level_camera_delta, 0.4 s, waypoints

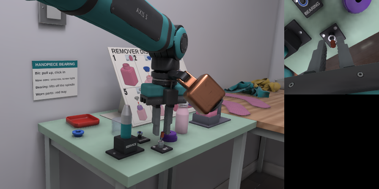R 60 214 634, 0 100 0, 92 0 39, 20. Camera 267, 1 19 98, 100 -5 0

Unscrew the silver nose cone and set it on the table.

R472392491500540500520
